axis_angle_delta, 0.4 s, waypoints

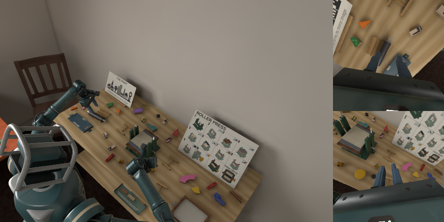R 476 -170 226, 71 14 -69, 52 -77 38, 18. L 552 439 153, 23 -12 -96, -91 -38 -17, 45. Base. Camera -66 -662 1298, 57 44 -69, 65 -76 5

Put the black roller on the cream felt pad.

right position: -2.4 -10.3 4.5; rotation: 0.82 0.33 -0.48 25.9
left position: 3.3 4.8 -7.3; rotation: 0.60 0.30 -0.74 15.8; gripper: 5.0
